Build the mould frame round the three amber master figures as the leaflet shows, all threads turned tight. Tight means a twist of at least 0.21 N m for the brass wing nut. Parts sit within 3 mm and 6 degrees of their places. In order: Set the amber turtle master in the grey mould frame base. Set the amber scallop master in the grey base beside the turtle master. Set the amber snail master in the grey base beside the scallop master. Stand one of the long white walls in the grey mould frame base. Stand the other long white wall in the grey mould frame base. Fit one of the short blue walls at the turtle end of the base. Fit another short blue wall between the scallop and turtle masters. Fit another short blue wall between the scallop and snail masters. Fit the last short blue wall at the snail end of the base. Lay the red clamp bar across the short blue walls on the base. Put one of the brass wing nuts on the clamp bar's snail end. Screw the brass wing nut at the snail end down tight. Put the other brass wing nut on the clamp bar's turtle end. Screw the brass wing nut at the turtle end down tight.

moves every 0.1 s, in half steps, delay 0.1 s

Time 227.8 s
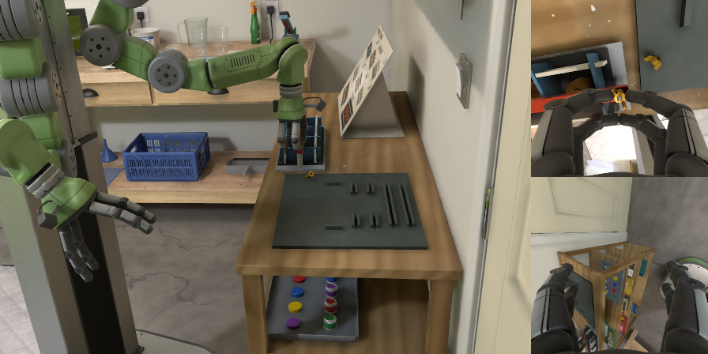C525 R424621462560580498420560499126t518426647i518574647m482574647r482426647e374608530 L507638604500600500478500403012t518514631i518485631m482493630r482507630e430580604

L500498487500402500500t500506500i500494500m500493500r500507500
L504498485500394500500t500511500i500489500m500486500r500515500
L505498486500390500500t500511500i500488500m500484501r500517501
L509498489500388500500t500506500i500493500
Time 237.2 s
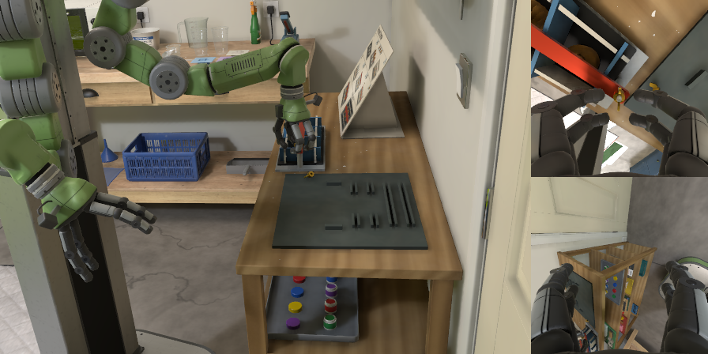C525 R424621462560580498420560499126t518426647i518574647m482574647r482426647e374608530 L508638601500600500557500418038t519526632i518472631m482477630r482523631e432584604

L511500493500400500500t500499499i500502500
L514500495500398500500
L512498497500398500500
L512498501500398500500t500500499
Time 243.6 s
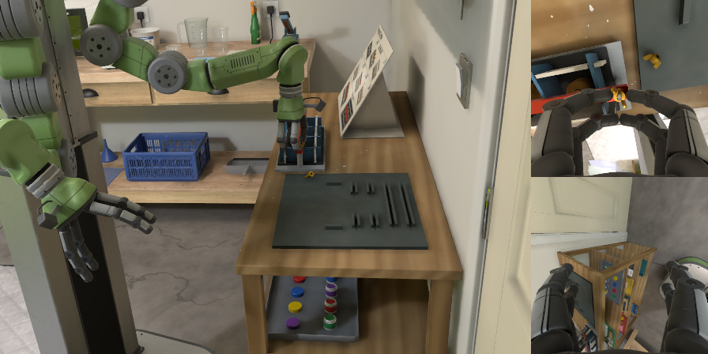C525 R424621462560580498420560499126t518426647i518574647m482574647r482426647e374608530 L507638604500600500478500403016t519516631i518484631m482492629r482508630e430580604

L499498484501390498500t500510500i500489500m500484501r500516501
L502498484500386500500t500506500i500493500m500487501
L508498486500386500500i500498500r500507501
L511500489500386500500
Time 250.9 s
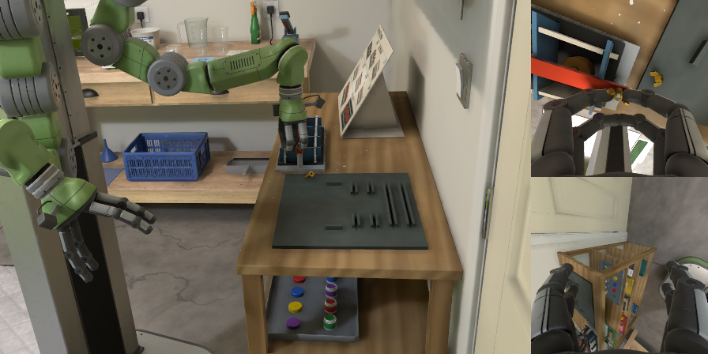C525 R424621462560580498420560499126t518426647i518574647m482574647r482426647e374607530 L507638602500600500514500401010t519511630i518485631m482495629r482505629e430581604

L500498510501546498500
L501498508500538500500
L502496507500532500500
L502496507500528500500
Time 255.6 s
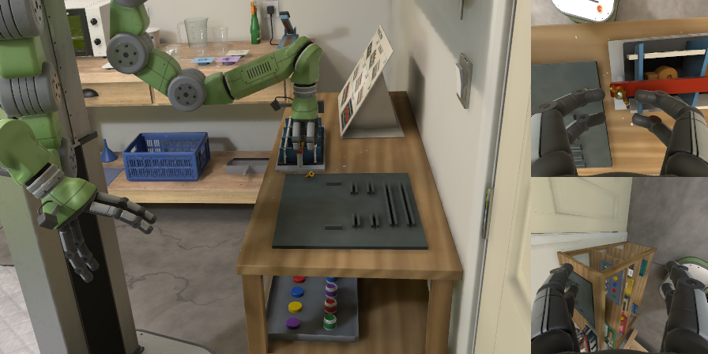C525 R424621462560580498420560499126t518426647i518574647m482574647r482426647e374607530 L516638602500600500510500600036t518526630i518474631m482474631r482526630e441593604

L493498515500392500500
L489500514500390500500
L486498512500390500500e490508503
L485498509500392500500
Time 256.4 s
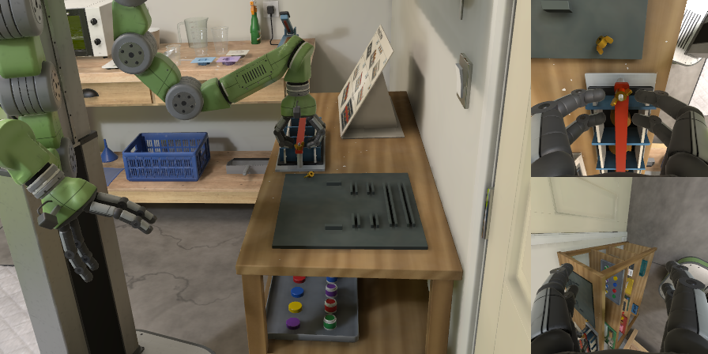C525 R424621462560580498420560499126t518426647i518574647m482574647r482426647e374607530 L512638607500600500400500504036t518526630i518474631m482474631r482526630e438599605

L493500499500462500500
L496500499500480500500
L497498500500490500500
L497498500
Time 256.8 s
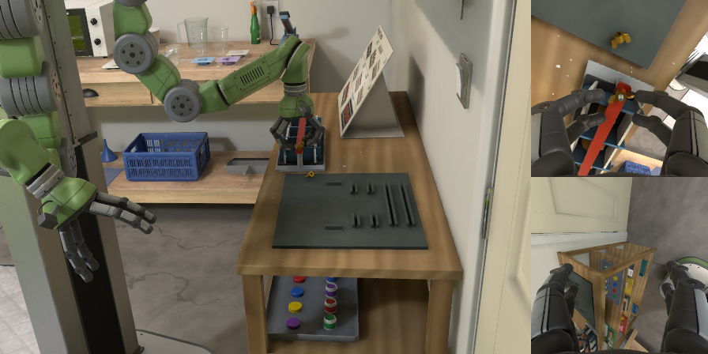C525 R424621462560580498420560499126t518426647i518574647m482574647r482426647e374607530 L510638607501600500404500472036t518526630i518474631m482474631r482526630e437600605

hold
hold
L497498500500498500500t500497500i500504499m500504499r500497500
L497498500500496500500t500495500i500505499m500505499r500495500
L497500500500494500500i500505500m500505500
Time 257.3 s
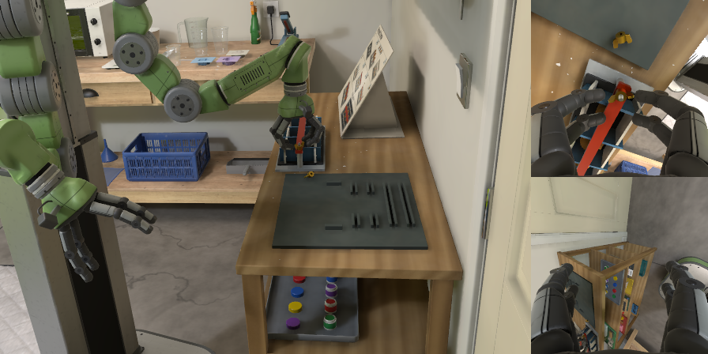C525 R424621462560580498420560499126t518426647i518574647m482574647r482426647e374607530 L510638607500600500405500469035t518526630i518475631m482474631r482525630e437600605

L496500499t500499500i500505500m500505500r500495500
L494500501500496500500t500503500i500504500m500505500r500495500
L496500502500494500500t500503500i500502500m500505500r500495500
L497500500500494500500i500499500m500505500r500495500
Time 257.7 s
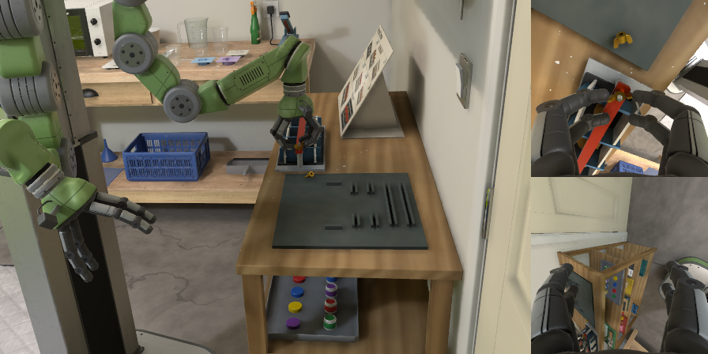C525 R424621462560580498420560499126t518426647i518574647m482574647r482426647e374607530 L510638607500600500406500466028t518523631i518479631m482480630r482519630e437600605

L497500500500496500500m500505500r500495500
L494498501500496500500m500505500r500495500
L496498502500496500500m500505500r500495500
Li500501500m500505500r500495500
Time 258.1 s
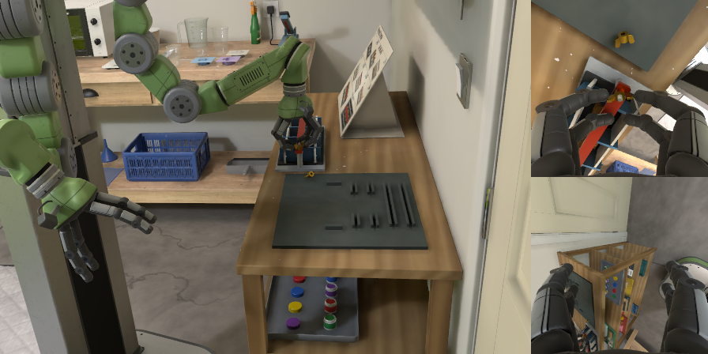C525 R424621462560580498420560499126t518426647i518574647m482574647r482426647e374607530 L509638607500600500407500462031t518525631i518478631m482486630r482514630e437600605

L500498500500504500500i500501500m500505500r500495500
L500498500500508500500m500505500r500495500
L499498502500510500500m500505500r500495500
L499500502500512500500t500494500i500503499m500502499r500498499
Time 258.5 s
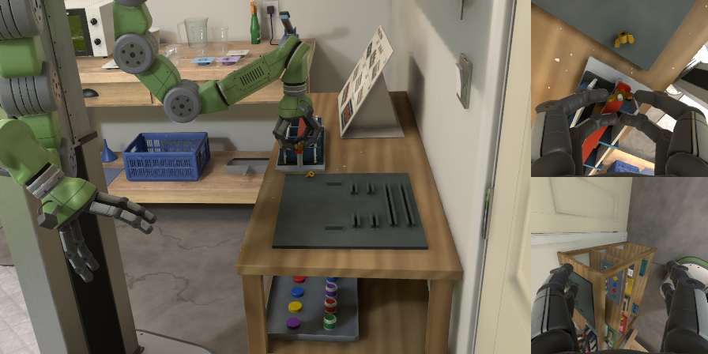C525 R424621462560580498420560499126t518426647i518574647m482574647r482426647e374607530 L510638607500600500407500464031t518526631i518478631m482492631r482508631e437600605

L499498502500512500500t500489497i500511495m500508495r500492495
L500498500501510498500t500485495i500517492m500514491r500487491
L500498500501510498500t500487494i500518491m500515490r500485490
L500496500498518499500t500487494i500517492m500516490r500484490
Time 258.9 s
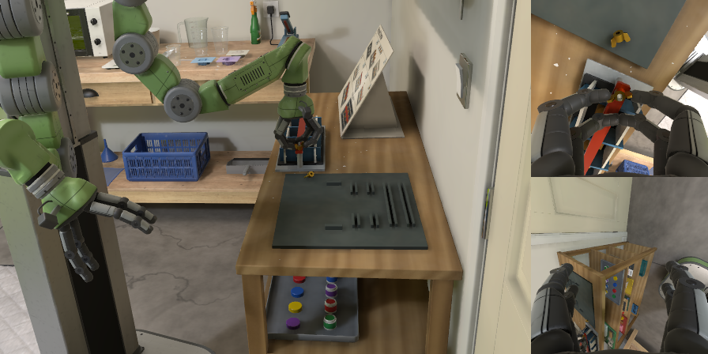C525 R424621462560580498420560499126t518426647i518574647m482574647r482426647e374607530 L510638607500600500404500472022t518520630i518482630m482494630r482506630e437600605

L503496502498522499500
L503496502500524500500
L503496502500526500500i500514492
L504496501500524500500t500489494i500516491m500518489r500482489
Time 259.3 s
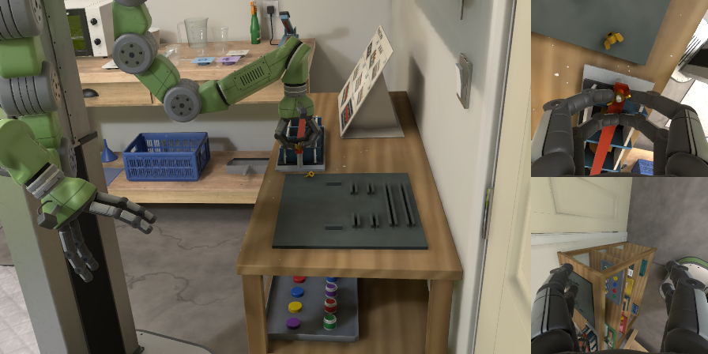C525 R424621462560580498420560499126t518426647i518574647m482574647r482426647e374607530 L510638607500600500401500488015t518516630i518485630m482494630r482506630e437600605

L503496500500530500500
L507494498498560499500
L509494495498590499500t501492497i500512494m500517490r500483490
L511496493500604500500t501493497i500510495m500516491r500485491
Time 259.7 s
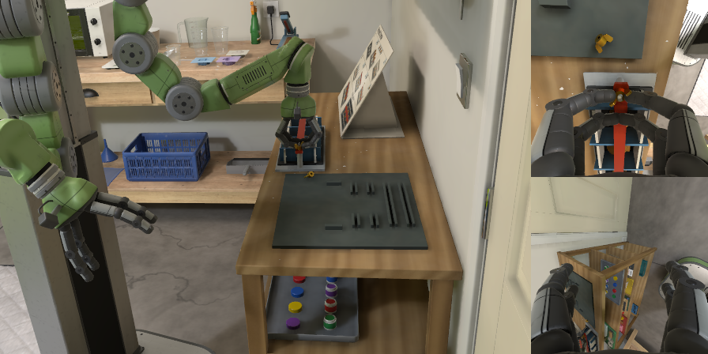C525 R424621462560580498420560499126t518426647i518574647m482574647r482426647e374607530 L512638607500600500402500519010t518513629i518488629m482494631r482505631e438599605

L509498492500606500500t500492496i500512493m500517489r500483489
L509500489500608500500t500492495i500513492m500518487r500482487
L507500488500608500500i500512493m500517489r500483489
Re500502500 L504500485500608500500i500513492m500518487r500482487e500480497
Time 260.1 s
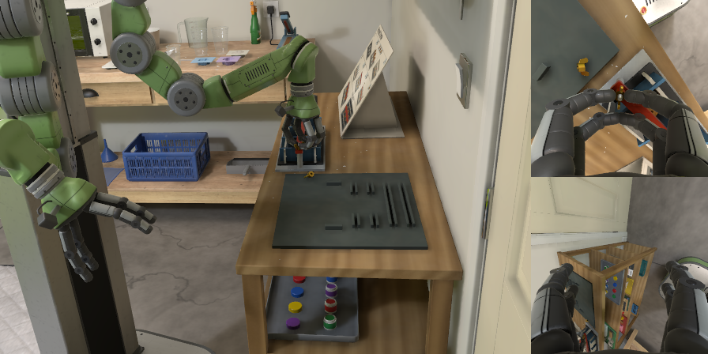C525 R424621462560580498420560499126t518426647i518574647m482574647r482426647e374607530 L515638605500600500445500584010t518513630i518488629m482495632r482505632e440596605

L503500487500606500500t500491494i500514492m500519487r500481487
L500500487500594500500
L497502490500580500500
L496502492500566500500
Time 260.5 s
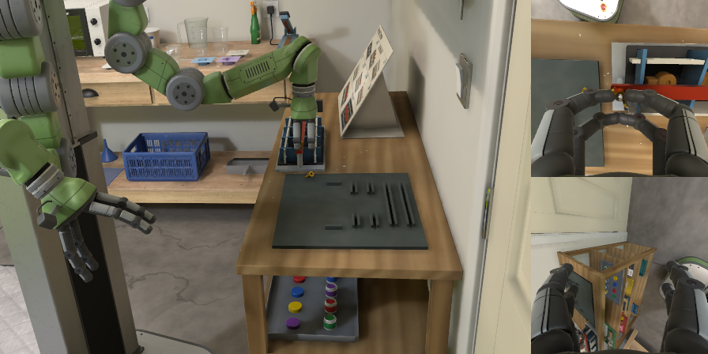C525 R424621462560580498420560499126t518426647i518574647m482574647r482426647e374607530 L515638602500600500519500598010t519513630i518487630m482495632r482505632e440592604

L495504494500554500500
L492504497500546500500
L492504497500540500500
L494504498500534500500
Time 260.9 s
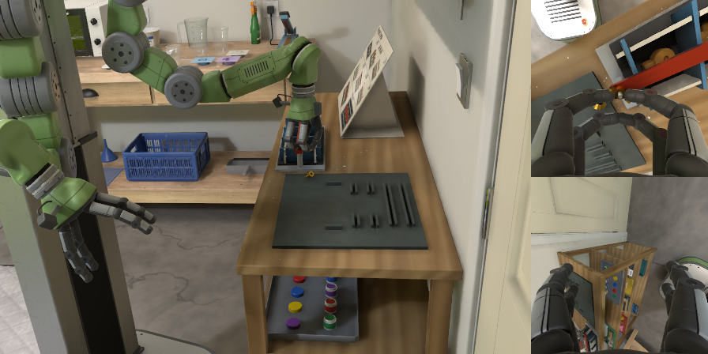C525 R424621462560580498420560499126t518426647i518574647m482574647r482426647e374607530 L515637600500600500558500582011t519513630i518486630m482495632r482505632e440590603

L493504499497530500500
L494504501497526500500
L494504501500522500500
L494504501500518500500
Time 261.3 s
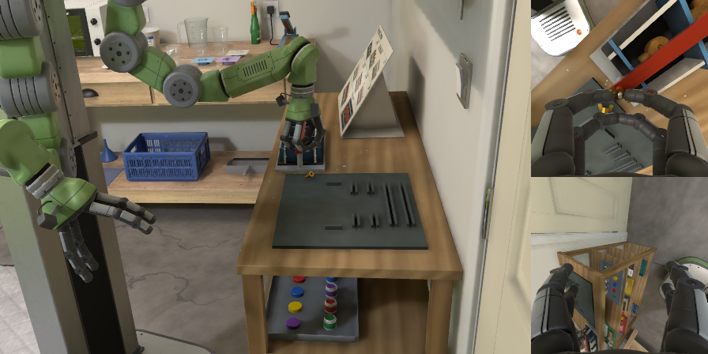C525 R424621462560580498420560499126t518426647i518574647m482574647r482426647e374607530 L514637599500600499574500567011t520513630i518486631m482495632r482505632e439590603

L496504502500512500500i501516490
L496504502500508500500
L496504502500506500500i501516490
Li501516490
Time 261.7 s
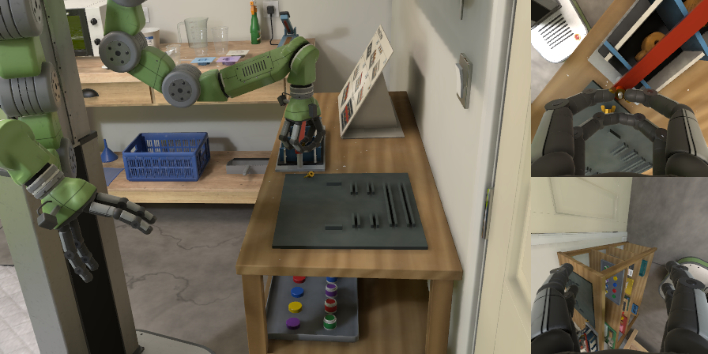C525 R424621462560580498420560499126t518426647i518574647m482574647r482426647e374607530 L514637599500600500579500561011t520513630i518486631m482495632r482505632e438590603

Li502516490
Li502516490
Lt499490494i502516490
Lt499493496i501512493m500515491r500485491
Lt500497499i501505498m500506497r500494497
Lt500501500i500499500m500499500r500501500
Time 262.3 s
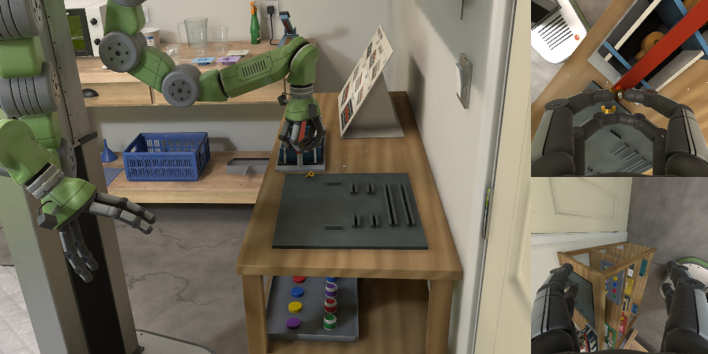C525 R424621462560580498420560499126t518426647i518574647m482574647r482426647e374607530 L514637599500600500580500560011t519513630i518486631m482495632r482505632e438590603

L498502503t500502500
Lt500503500i500498500m500498500r500502500
Lt500503500i500497500m500498499r500502499
Lt500506500i500494500m500494499r500507499
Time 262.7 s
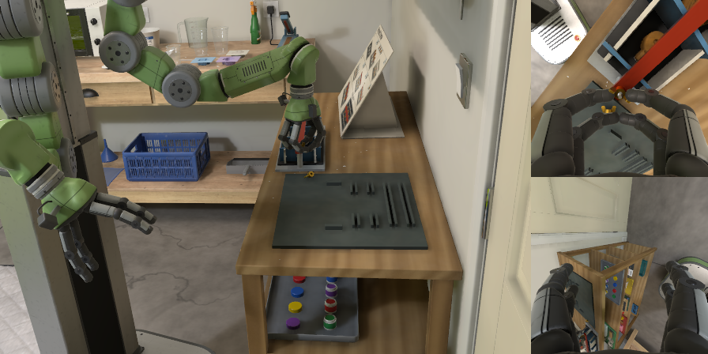C525 R424622462560580498420560499126t518426647i518574647m482574647r482426647e374607530 L514637599500600500580500559014t519515630i518485630m482493632r482507632e438590603

Lt499510502i500488500m500485499r500515499
L497496500t499506501i500487500
L498484499t499501500i500493500m500490499
L500466497i500501500
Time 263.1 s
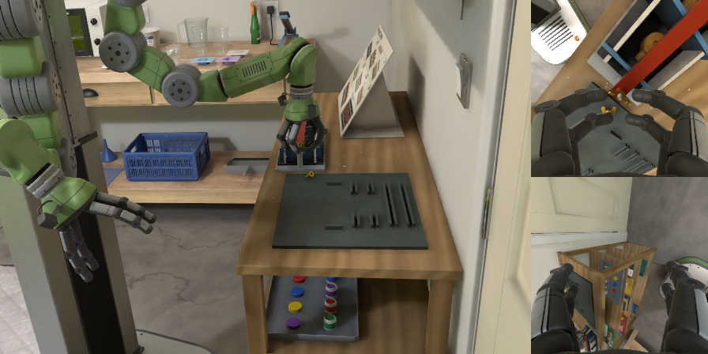C525 R424621462560580498420560499126t518426647i518574647m482574647r482426647e374607530 L514637599500600500580500559033t519524631i518475630m482482631r482519631e438590603

L497444498i500505500m500499500r500501500
L498428493500506500500i500505500
L500444470500532500500
L503470447500560500500
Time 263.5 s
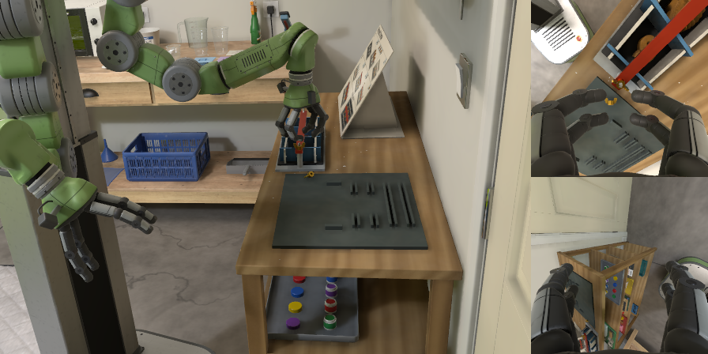C525 R424621462560580498420560499126t518426647i518574647m482574647r482426647e374607530 L514626598500600500581500558029t518522630i518476630m482478631r482522631e439584603

L501498443502578501500
L502518448500584500500
L501538463499586502500
L500550477499586502500
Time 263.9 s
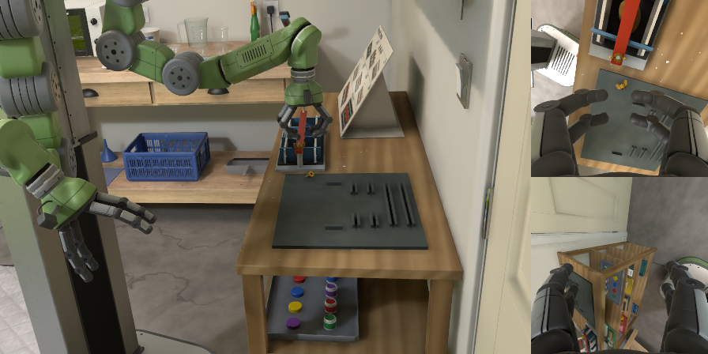C525 R424621462560580498420560499126t518426647i518574647m482574647r482426647e374607530 L515625587500600501600500508028t518522630i518478630m482478631r482522631e441581600

L500550487498580499500
L498548493498572499500
L497544498498558499500
L498540499498540499500
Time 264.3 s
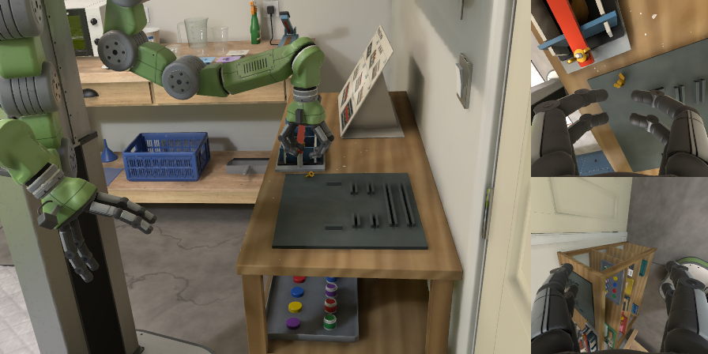C525 R424621462560580498420560499126t518426647i518574647m482574647r482426647e374607530 L515636583499600501586501449028t518522630i518478630m482478631r482522631e441583599

L498534499498520499500
L498524499500508497500
L499514502
L498508503
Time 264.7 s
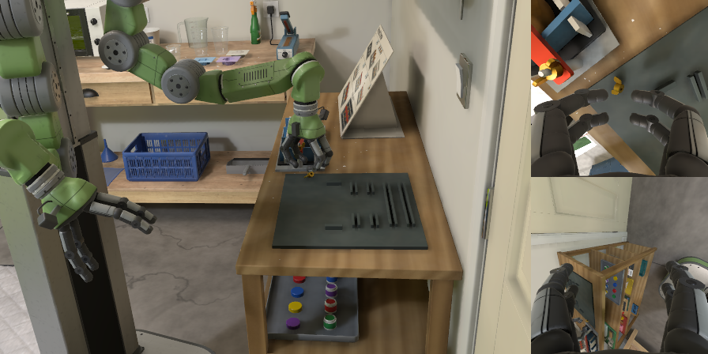C525 R424621462560580498420560499126t518426647i518574647m482574647r482426647e374607530 L515644583500600500574500433028t518522630i518478630m482478631r482522631e440586599

L499506502
hold
L497500500
L497500500
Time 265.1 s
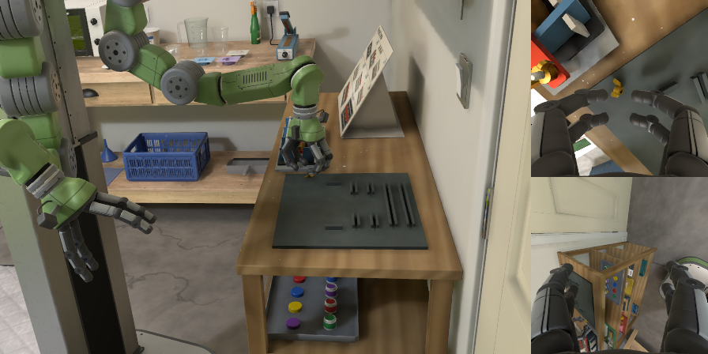C525 R424621462560580498420560499126t518426647i518574647m482574647r482426647e374607530 L515645583500600500574500433028t518522630i518478630m482478631r482522631e440587599

hold
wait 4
L499506502
L499512502
L499518502
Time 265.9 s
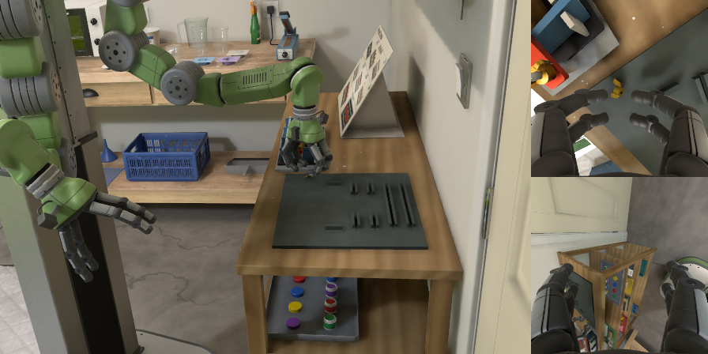C525 R424621462560580498420560499126t518426647i518574647m482574647r482426647e374607530 L515646583500600500574500433028t518522630i518478630m482478631r482522631e439587599

L499520502
L499518502
L499514502500500500500
L498508499
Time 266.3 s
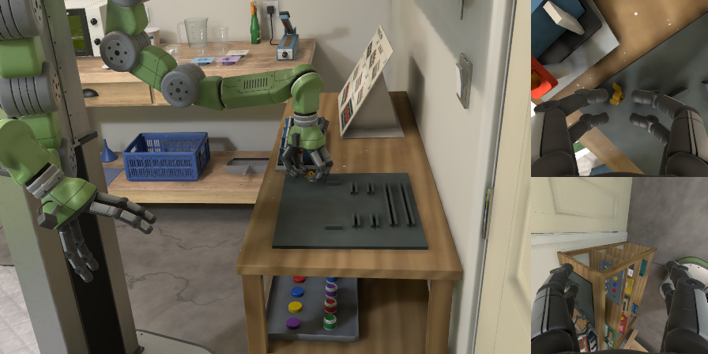C525 R424621462560580498420560499126t518426647i518574647m482574647r482426647e374607530 L515651583500600500574500433028t518522630i518478630m482478631r482522631e440588599

L500504497
L502500497500500500500
L504498495
L504496495
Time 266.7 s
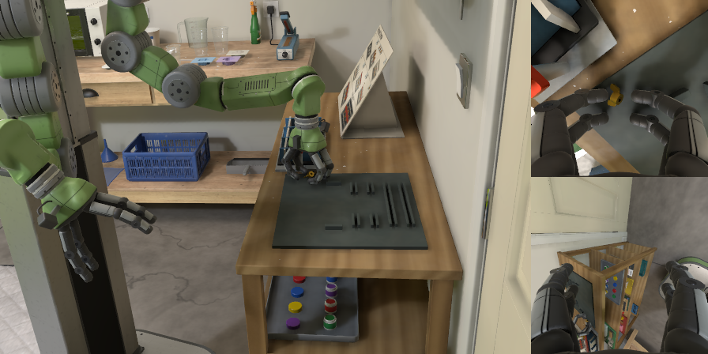C525 R424621462560580498420560499126t518426647i518574647m482574647r482426647e374607530 L516651582500600500574500433028t518522630i518478630m482478631r482522631e440589599

L504496495
L502496494
L502496494
L502496497
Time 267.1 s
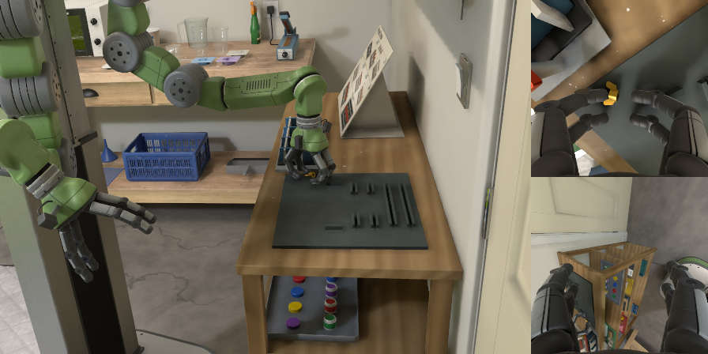C525 R424621462560580498420560499126t518426647i518574647m482574647r482426647e374607530 L516651581500600500574500433028t518522630i518478630m482478631r482522631e441588598

L502496497
L501496496
L501494496
L504492495
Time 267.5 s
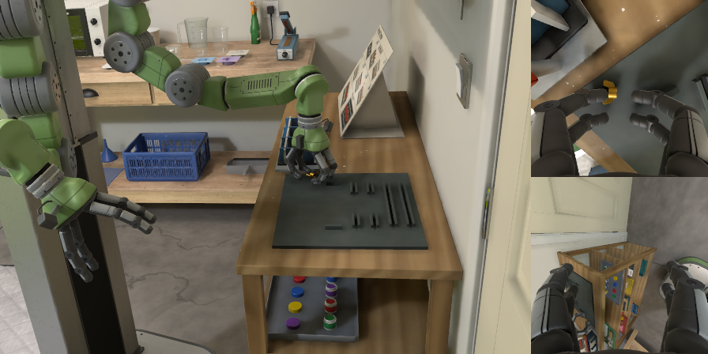C525 R424621462560580498420560499126t518426647i518574647m482574647r482426647e374607530 L517650580500600500574500433028t518522630i518478630m482478631r482522631e442588598

L505492494
L503492492
L503494492
L506494492
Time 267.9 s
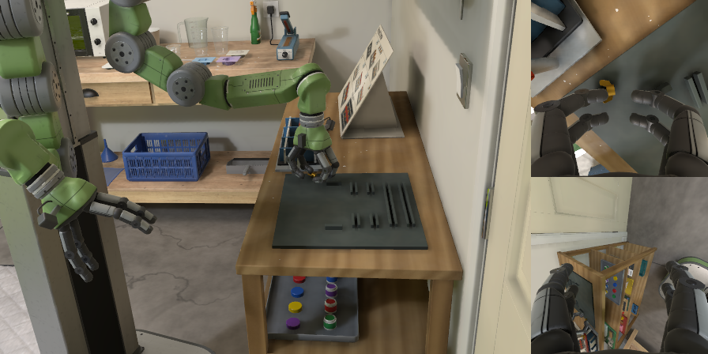C525 R424621462560580498420560499126t518426647i518574647m482574647r482426647e374607530 L518649578500600500574500433028t518522630i518478630m482478631r482522631e444587597

L506496492
L506498492
L506498492
L502498494
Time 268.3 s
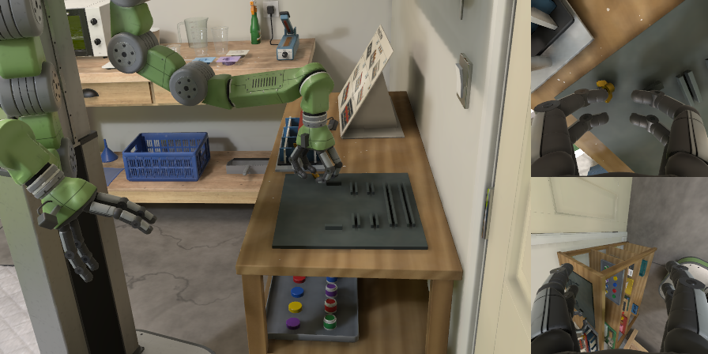C525 R424621462560580498420560499126t518426647i518574647m482574647r482426647e374607530 L520648576500600500574500433028t518522630i518478630m482478631r482522631e446587596

L500496497
L497492500
L496488505
L493488509
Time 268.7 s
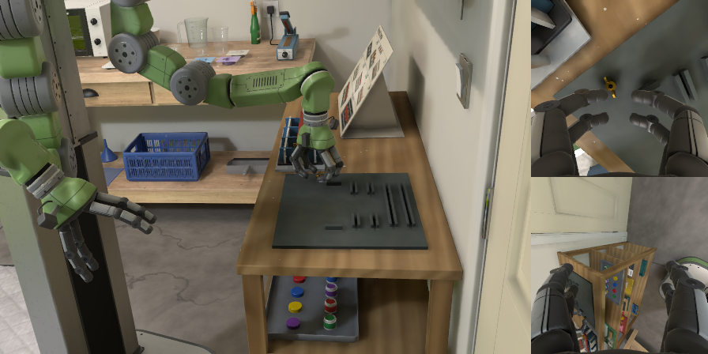C525 R424621462560580498420560499126t518426647i518574647m482574647r482426647e374607530 L520647576500600500574500433028t518522630i518478630m482478631r482522631e446586596

L489490511
L486494512
L485496509
L489498507
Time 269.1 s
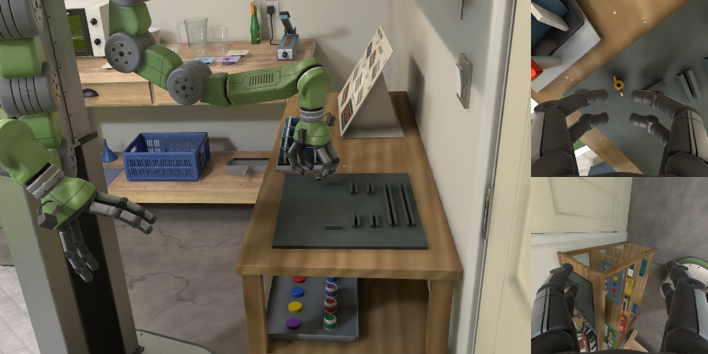C525 R424621462560580498420560499126t518426647i518574647m482574647r482426647e374607530 L518646578500600500574500433028t518522630i518478630m482478631r482522631e444586597

L494498505
L495500504
hold
hold
hold
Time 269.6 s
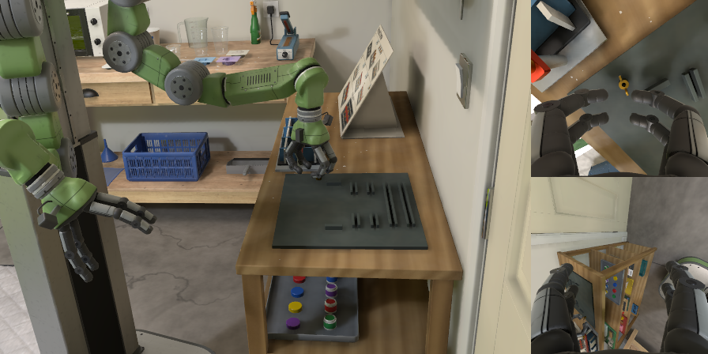C525 R424621462560580498420560499126t518426647i518574647m482574647r482426647e374607530 L517646579500600500574500433028t518522630i518478630m482478631r482522631e442586598

L507502501488482509500
L516508502479468514500
L513518503484476511500
L506526502492488507500
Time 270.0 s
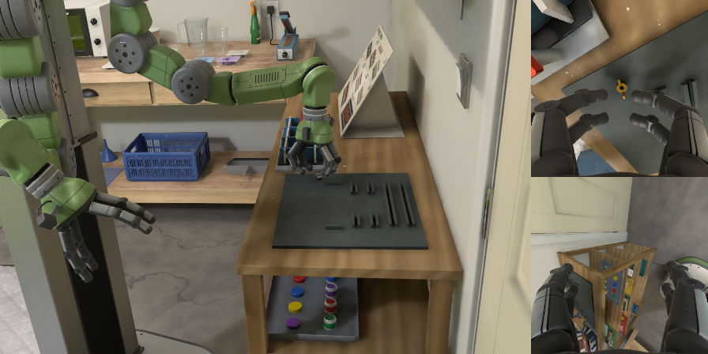C525 R424621462560580498420560499126t518426647i518574647m482574647r482426647e374607530 L519647579494599490583500444028t518522630i518478630m482478631r482522631e447586598

L499520502
L497510500
L497504500
hold
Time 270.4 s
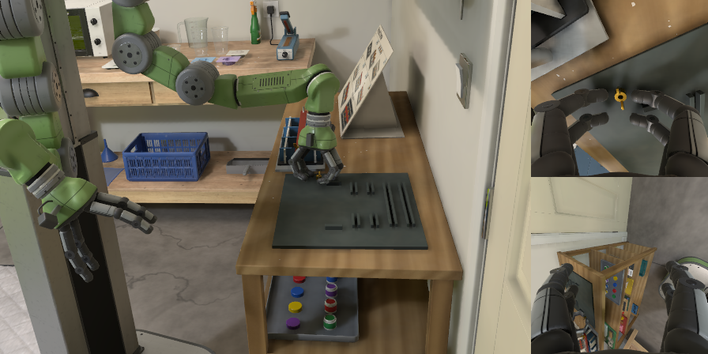C525 R424621462560580498420560499126t518426647i518574647m482574647r482426647e374607530 L520651579492599488585501447028t518522630i518478630m482478631r482522631e448587599

hold
hold
Lt500496500i500505500m500505499r500494499
hold
Li500505500m500505499
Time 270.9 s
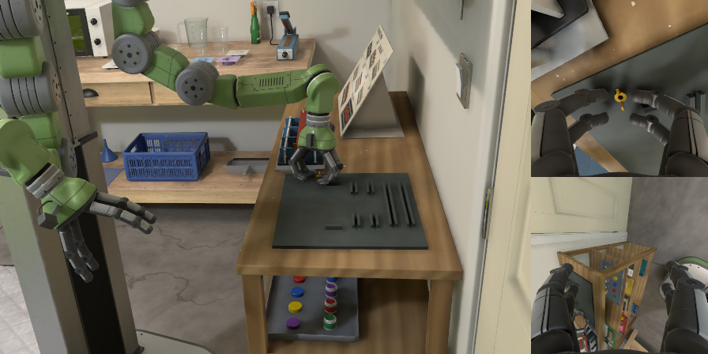C525 R424621462560580498420560499126t518426647i518574647m482574647r482426647e374607530 L520651579492599488585501447027t518521630i518478630m482478631r482522631e448587599

Lt500497500i500505500m500505500r500495500
Li500505500m500504500r500495500
Lt500497500i500505500m500504500
Lt500497500i500505500m500505500r500495500
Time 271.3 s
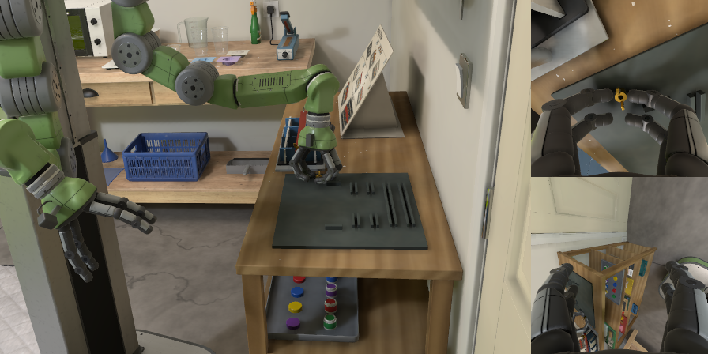C525 R424621462560580498420560499126t518426647i518574647m482574647r482426647e374607530 L520651579492599488585501447016t518517630i518485631m482485630r482515630e448587599

Lt500496500i500505500r500495500
Lt500501500i500499500m500504500r500495500
Li500499500m500505500r500495500
Lr500495500
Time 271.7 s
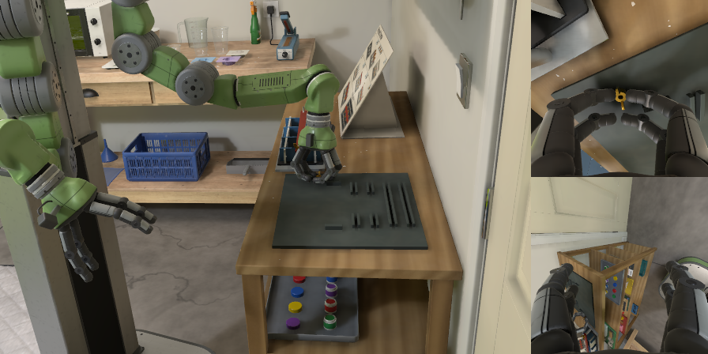C525 R424621462560580498420560499126t518426647i518574647m482574647r482426647e374607530 L520651579492599488585500447011t518515631i518488631m482489630r482509630e448587599

Lm500505500
Lt500497499i500503498m500501499r500498499
Lt500494498i500508496m500506496r500494496
Lt500491496i500512494m500510493r500489493
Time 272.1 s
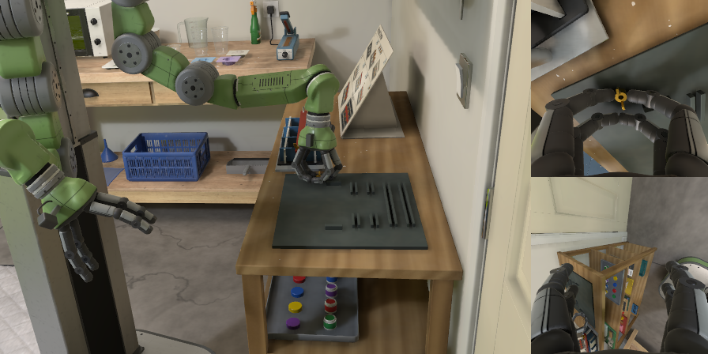C525 R424621462560580498420560499126t518426647i518574647m482574647r482426647e374607530 L520651579492599488585501447013t518516630i518487631m482493631r482506631e448587599

Lt500491496i500513493m500512493r500488492
Lt500491496
Li500513493
hold
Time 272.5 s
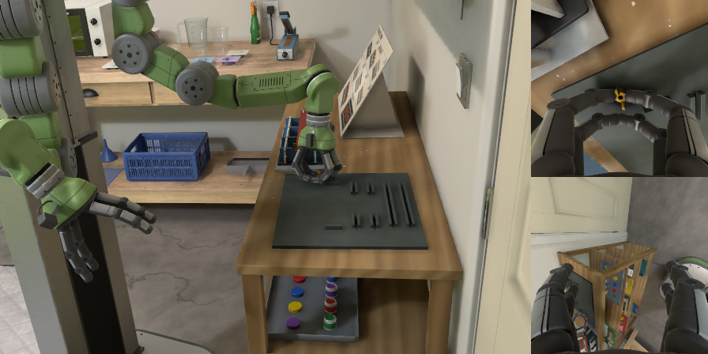C525 R424621462560580498420560499126t518426647i518574647m482574647r482426647e374607530 L520651579492599488585501447009t518513630i518488630m482493630r482505630e448587599

hold
L497484500
L497468500
L499446504501494498500
Re500502500 L497428510502486497500e493472502
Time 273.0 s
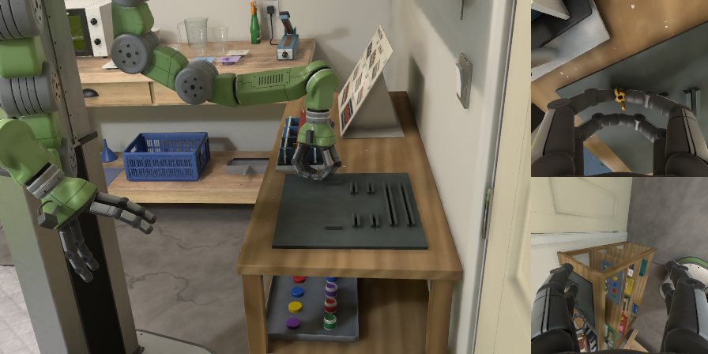C525 R424621462560580498420560499126t518426647i518574647m482574647r482426647e374607530 L519648579492599488585500447009t518513630i518488630m482493630r482505630e448586599

L496422525505466496500
L494428541508446493500
L495442549508430493500
L494456554508422493500
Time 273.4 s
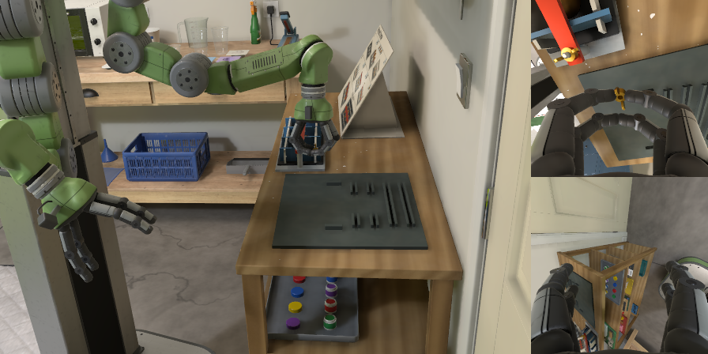C525 R424621462560580498420560499126t518426647i518574647m482574647r482426647e374607530 L519632584499600491595498470009t518513630i518488630m482493630r482505630e444582600

L494468554505418494500
L494476554502416491500
L496480555499414492500
L494484556498414493500
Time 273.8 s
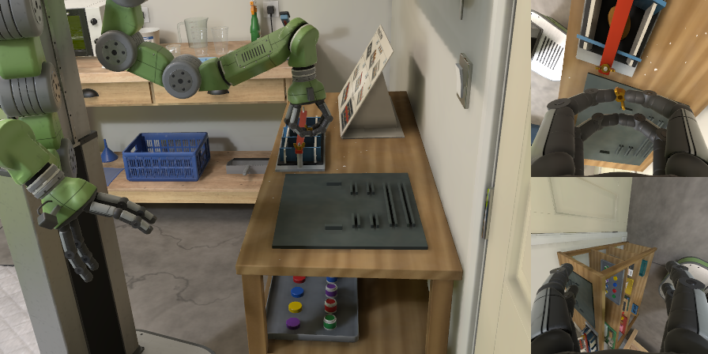C525 R424621462560580498420560499126t518426647i518574647m482574647r482426647e374607530 L519625596509600496595492530009t518513630i518488630m482493630r482505630e439584603

L494486556496416495500
L493488558494414495500
L496490558492414497500
L496492558491416498500
